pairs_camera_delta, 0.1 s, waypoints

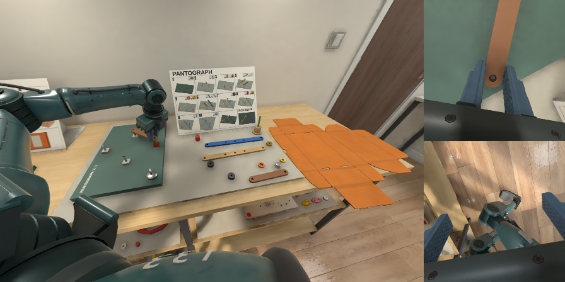R 482 282 152, 0 78 63, 17 62 -77, 110. L -246 -20 589, -31 63 71, 47 -55 69, 22. Base. Camera 428, 0 -78 -63

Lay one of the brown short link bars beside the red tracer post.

R: position x=+0 y=+0 z=+0 | L: position x=+0 y=+3 z=+4 grip=-10 | base forward=+0 left=+0 turn_left=+0.0
